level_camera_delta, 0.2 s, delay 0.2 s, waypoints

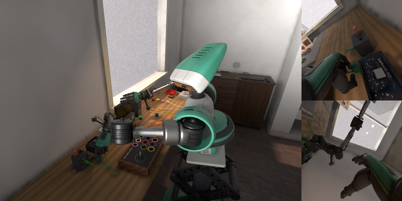R -189 467 1007, -97 14 -18, 13 -36 -93, 96, tips 15 -12 123, 21 106 124, 4 106 125, -13 107 122, -28 104 102. L -302 705 788, -6 100 7, 25 -5 97, 7, tips 17 -31 107, 18 -63 107, 7 -43 70, -10 -40 64, -22 -40 56. Base. Camera 746, 0 41 91, 100 0 0

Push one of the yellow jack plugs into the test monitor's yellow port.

R501500500t500500500i500500500m500500500r500500500l500500500 L523458488500500500505t500503499i499498500m499500504r500500502l500500502 B499500500
